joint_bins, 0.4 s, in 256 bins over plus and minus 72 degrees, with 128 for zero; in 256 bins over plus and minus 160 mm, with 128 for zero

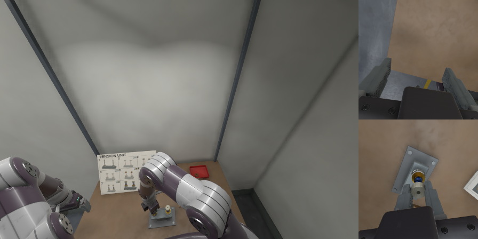R joints -42 40 34 89 -1 17 -74, 340 64 146, 0 -1 -100, 89 46 0, 25. L joints 37 46 -3 111 0 26 -37, 381 429 237, 0 0 -100, 0 -100 0, 94. Torso joints 884. Base. Camera 31 -18 959, 81 -19 -56, -23 -97 0

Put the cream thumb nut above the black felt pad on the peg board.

128 132 121 132 128 127 59 45 128 128 129 127 128 128 128 255 128 128 128 128
